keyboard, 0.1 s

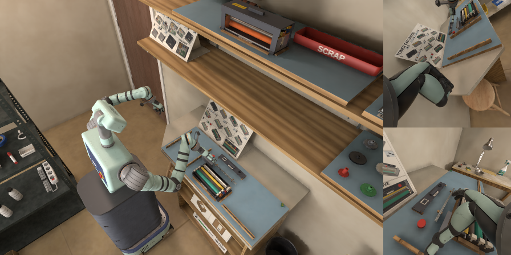R 76 1311 937, 39 87 31, 63 0 -78, 81, tips 13 -28 92, 17 106 92, 3 106 94. L -274 1267 1293, 0 100 0, -96 0 28, 0, tips 18 -37 68, 14 -40 105, 5 -36 63. Base. Camera 1418, -2 74 67, 100 3 0

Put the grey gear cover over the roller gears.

R> a1 f7 s1 thumb 0 0 1 index 0 -2 2
